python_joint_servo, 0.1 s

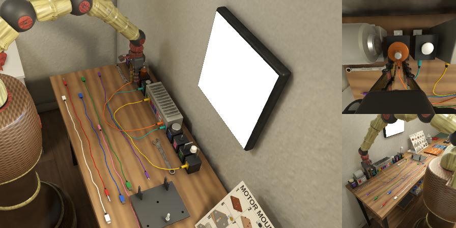R joints -17 59 22 57 0 42 16, 730 212 52, -1 0 -100, 2 -100 0, 16. Torso joints 398. Base. Camera 199 -1050 1290, 37 57 -73, 90 -42 12
arm.servo_j([-0.294, 1.034, 0.389, 0.987, -0.001, 0.732, 0.275])
arm.gripper.move(0.016)
torso.move(0.398)
base.move(0.000, 0.000, 0.000)

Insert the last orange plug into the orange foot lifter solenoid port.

arm.servo_j([-0.295, 1.022, 0.397, 0.999, -0.004, 0.719, 0.281])
arm.gripper.move(0.027)
